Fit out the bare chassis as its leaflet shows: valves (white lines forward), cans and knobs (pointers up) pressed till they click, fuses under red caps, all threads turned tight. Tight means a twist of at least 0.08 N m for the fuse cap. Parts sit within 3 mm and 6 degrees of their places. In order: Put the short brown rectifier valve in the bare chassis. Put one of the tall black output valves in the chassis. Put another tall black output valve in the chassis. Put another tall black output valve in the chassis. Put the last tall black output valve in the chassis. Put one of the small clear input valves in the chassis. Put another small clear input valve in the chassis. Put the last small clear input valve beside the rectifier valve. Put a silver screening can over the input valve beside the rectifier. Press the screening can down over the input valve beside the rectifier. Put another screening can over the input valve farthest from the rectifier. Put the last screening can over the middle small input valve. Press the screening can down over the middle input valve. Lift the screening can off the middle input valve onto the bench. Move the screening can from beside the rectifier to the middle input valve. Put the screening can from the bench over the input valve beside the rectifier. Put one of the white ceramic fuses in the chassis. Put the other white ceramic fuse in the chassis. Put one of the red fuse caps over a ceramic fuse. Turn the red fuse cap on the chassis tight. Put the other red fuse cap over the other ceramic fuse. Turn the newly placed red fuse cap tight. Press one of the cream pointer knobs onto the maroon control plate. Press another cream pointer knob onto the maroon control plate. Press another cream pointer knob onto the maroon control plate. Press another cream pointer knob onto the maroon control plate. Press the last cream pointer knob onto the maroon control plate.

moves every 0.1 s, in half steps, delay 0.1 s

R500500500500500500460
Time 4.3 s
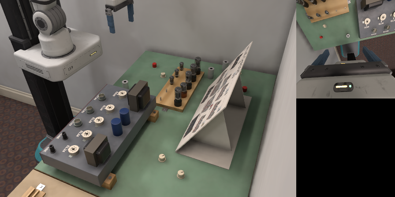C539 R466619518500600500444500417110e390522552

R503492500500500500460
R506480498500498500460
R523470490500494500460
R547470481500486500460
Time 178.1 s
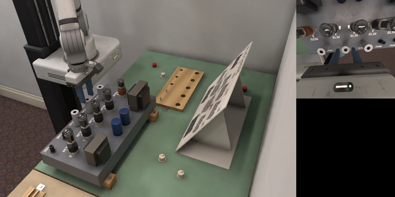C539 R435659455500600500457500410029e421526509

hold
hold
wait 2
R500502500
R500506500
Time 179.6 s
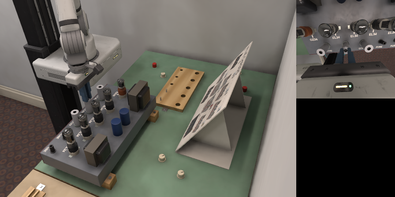C539 R435660455501600499457500410012e421527507

R500540500
R500544500
R500550500
hold
R501502494
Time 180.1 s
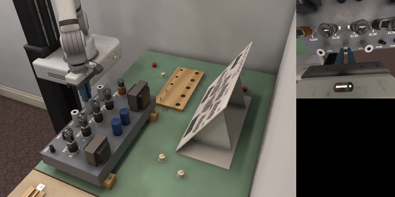C539 R435660455501600499457499410012e421527507

hold
hold
hold
hold
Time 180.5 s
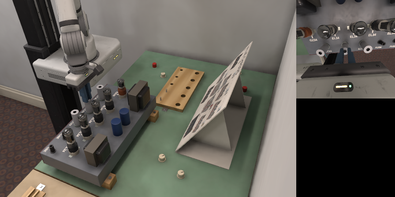C539 R435660454500600500457500410012e421527507

R499512503
R499518506
R500506507
R499494506503500501528
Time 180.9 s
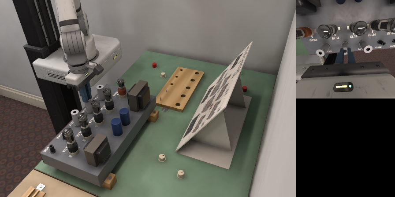C539 R435660454501600499457500410012e421527507

R499492506
hold
hold
hold
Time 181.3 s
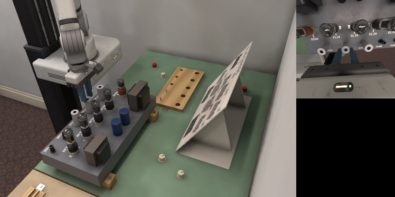C539 R435659455500600500457501410035e421526508

hold
R500500500
R500508500
R500520500
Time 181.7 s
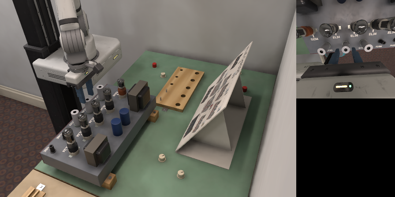C539 R435660455500600500457500410040e421526508

R500532500
R500536500
R500528500
R500518500
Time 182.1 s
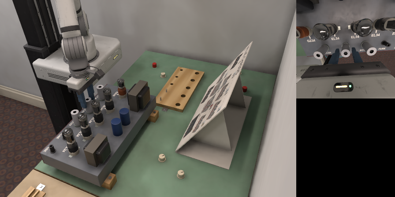C539 R435666455500600501457501410040e422529502

R501508502
hold
R500500500
R499500498499500498460
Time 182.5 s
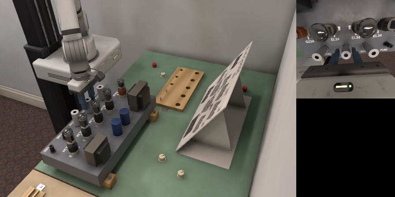C539 R435667455500600500457500410040e423529501

hold
R500500500500500500500
hold
hold
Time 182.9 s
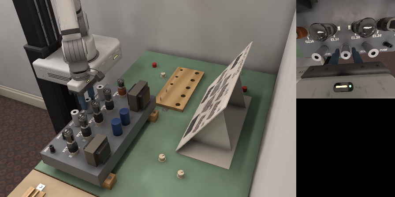C539 R435667455501600500457500410040e422529501

hold
hold
hold
hold
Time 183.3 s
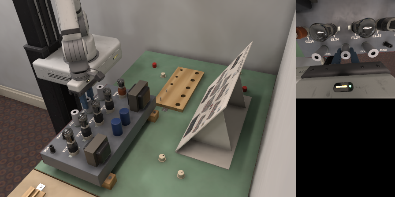C539 R435667455501600500457500410027e422529501

hold
hold
R500498500
hold
R500498500
hold
hold
R500500500500500500513
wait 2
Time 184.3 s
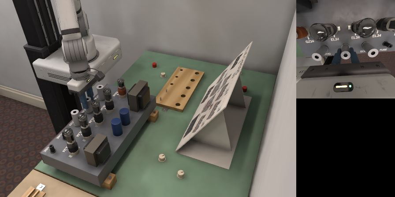C539 R435667455501600500457500410028e422529501

hold
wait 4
R500498500500500500460
hold
hold
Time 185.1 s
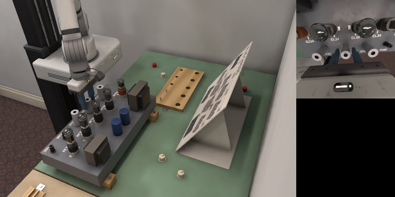C539 R435667455501600500457500410034e422529501

hold
hold
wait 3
R501498502
R501494502
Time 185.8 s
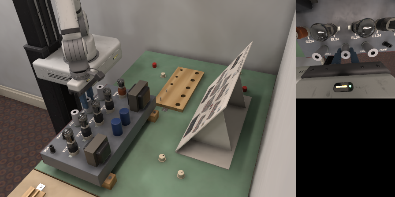C539 R435667455501600500457500410026e422529502

hold
hold
hold
R500484500
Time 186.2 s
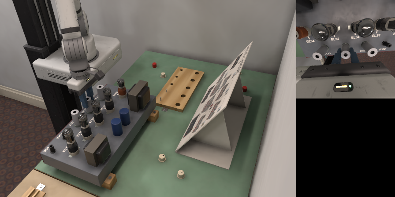C539 R435666455500600500457500410026e422529502

R500466500
R500440500
R500422504
R507416519
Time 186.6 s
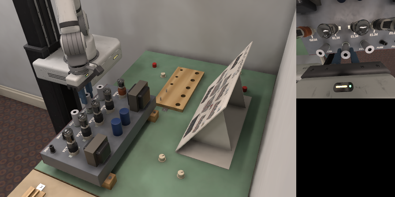C539 R435657455501600500457500410026e420525513

R519420538500498500500
R536436562
R549452580500496500500
R562474589
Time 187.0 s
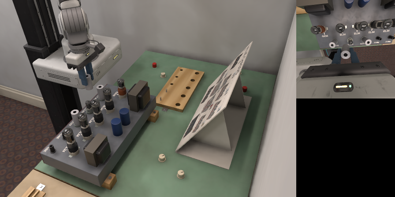C539 R440642465500600499458500409026e415522532

R568494588502496499500
R574514583502496499500
R579528579502496499500
R580542573502496499500
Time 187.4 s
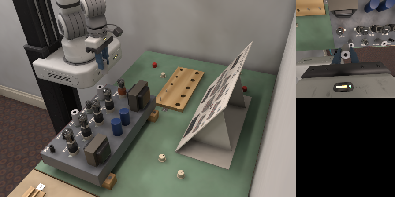C539 R454641483500600499461499408026e413521538

R578554567502496499500
R578564558502496499500
R575572550502494499500
R571580543
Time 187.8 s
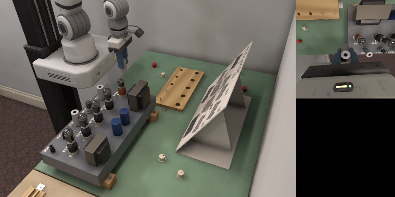C539 R470653496499600499464499407026e426523529

R568586538501496497500
R564594531501496497500
R555596525
R540590515500498500500
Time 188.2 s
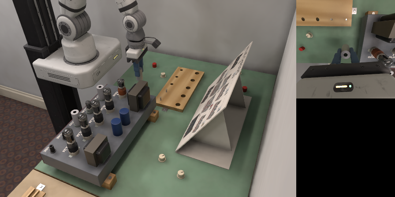C539 R484671503500600500467500406026e450530520

R525578510
R512556504
R503534501
R500514500
